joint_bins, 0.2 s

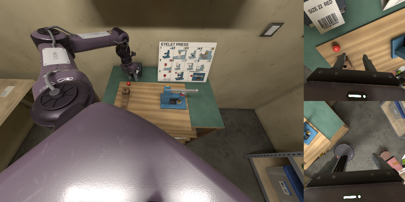R joints -12 138 29 112 -77 47 136, 416 -297 424, 0 0 -100, 0 -100 0, 110. L joints 86 78 -103 80 -73 14 -78, 423 492 118, -1 -20 -98, 18 -96 20, 54. Torso joints 851. Base. Head 40 59. Camera 107 45 686, 39 33 -86, 64 -77 0

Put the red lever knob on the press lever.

128 128 128 128 128 128 128 255 119 132 122 125 144 105 114 124 128 128 128 128 128 128
